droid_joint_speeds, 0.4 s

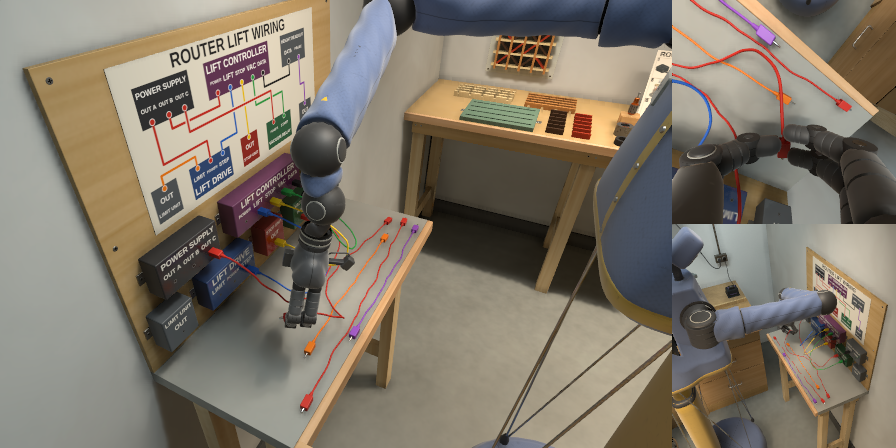R joints 88 9 -112 104 -60 -18 64, 653 165 113, 17 16 -97, -48 87 6, 4, tips 0 -15 159, 15 8 162, -15 15 162. Torso joints 871. Base. Camera 335 681 768, 33 -74 -58, -91 -40 0

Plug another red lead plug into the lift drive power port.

[-0.04, 0.07, 0.07, -0.20, -0.08, 0.00, 0.44, 1.00, 0.000, -0.008, 0.007, 0.000, 0.005, 0.005, 0.000, 0.008, 0.007, 0.004, 0.000, 0.000, 0.000]
